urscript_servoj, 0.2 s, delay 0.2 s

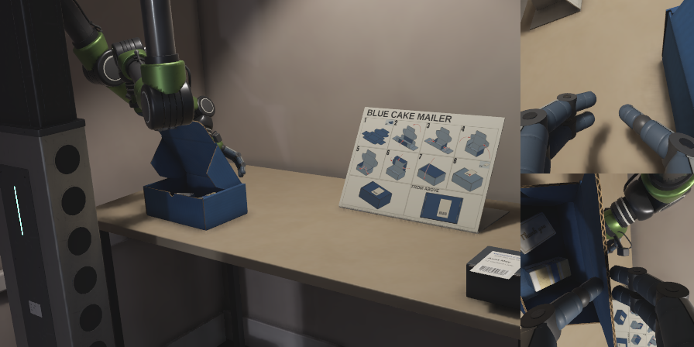R joints -62 -11 122 -9 -107 62, 349 38 1067, 76 -4 -65, 65 -3 76, 7, tips 0 -12 146, 12 11 147, -12 12 147. L joints -10 23 43 30 -89 -25, 541 -1 863, 23 -66 -71, -91 11 -40, 23, tips 0 21 145, 12 -20 146, -12 -20 146. Torso joints 812. Base. Camera -965 -1370 1423, 74 62 -26, 63 -77 -7
servoj([-1.0785, -0.1863, 2.1228, -0.1627, -1.8599, 1.0794]) # right
rq_move(242) # right
set_thumb([0.000, -0.012, 0.146]) # right
set_index([0.012, 0.011, 0.147]) # right
set_middle([-0.012, 0.012, 0.147]) # right
servoj([-0.1735, 0.4001, 0.7585, 0.5194, -1.5468, -0.4379]) # left
rq_move(208) # left
set_thumb([0.000, 0.021, 0.145]) # left
set_index([0.012, -0.020, 0.146]) # left
set_middle([-0.012, -0.020, 0.146]) # left
set_torso([0.812])
set_base([0.000, 0.000, 0.0000])

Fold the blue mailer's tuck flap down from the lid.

servoj([-1.2671, -0.2652, 2.0338, -0.4405, -1.6424, 1.2624]) # right
rq_move(255) # right
set_thumb([0.000, -0.004, 0.143]) # right
set_index([0.012, 0.003, 0.144]) # right
set_middle([-0.012, 0.004, 0.145]) # right
servoj([-0.1733, 0.4010, 0.7571, 0.5195, -1.5466, -0.4390]) # left
rq_move(207) # left
set_thumb([0.000, 0.021, 0.146]) # left
set_index([0.012, -0.019, 0.146]) # left
set_middle([-0.012, -0.019, 0.147]) # left
set_base([0.000, 0.000, 0.0001])
